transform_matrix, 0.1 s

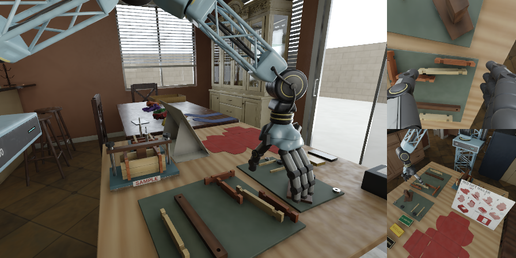R 842 -183 117, -1 0 -100, 13 -99 0, 152, tips 0 -90 175, 30 87 178, 0 87 178, -30 87 178. Base. Camera 411 -574 439, 37 88 -29, 92 -40 -4
matrix: 0.991 0.134 -0.008 0.842 0.134 -0.991 0.002 -0.183 -0.008 -0.003 -1.000 0.117; gripper: 0.152; thumb: 0.000 -0.090 0.175; index: 0.030 0.087 0.178; middle: 0.000 0.087 0.178; ring: -0.030 0.087 0.178
base: 0.000 0.000 0.000

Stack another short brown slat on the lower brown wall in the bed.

matrix: 0.997 0.082 0.001 0.849 0.082 -0.997 0.001 -0.190 0.001 -0.001 -1.000 0.084; index: 0.030 0.086 0.178
